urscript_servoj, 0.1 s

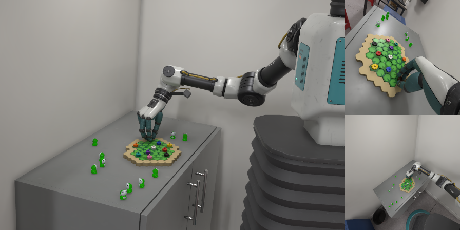R joints 18 46 76 78 -78 -61, 457 -446 29, 0 4 -100, 64 77 4, 8, tips 15 34 125, 24 57 126, 6 57 125, -10 43 56, -22 42 51. Torso joints 367. Base. Camera 390 1076 607, 0 -95 -31, -100 -2 7
servoj([0.3079, 0.7972, 1.3315, 1.3651, -1.3597, -1.0706])
rq_move(233)
set_thumb([0.015, 0.034, 0.125])
set_index([0.024, 0.057, 0.126])
set_middle([0.006, 0.057, 0.125])
set_ring([-0.010, 0.043, 0.056])
set_little([-0.022, 0.042, 0.051])
set_torso([0.367])
set_base([0.000, 0.000, 0.0000])

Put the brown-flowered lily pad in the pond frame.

servoj([0.3067, 0.8025, 1.3383, 1.3690, -1.3611, -1.0648])
set_thumb([0.015, 0.032, 0.125])
set_index([0.024, 0.058, 0.126])
set_middle([0.006, 0.058, 0.126])
set_ring([-0.011, 0.043, 0.056])
set_little([-0.021, 0.041, 0.051])
set_base([0.000, 0.000, 0.0001])
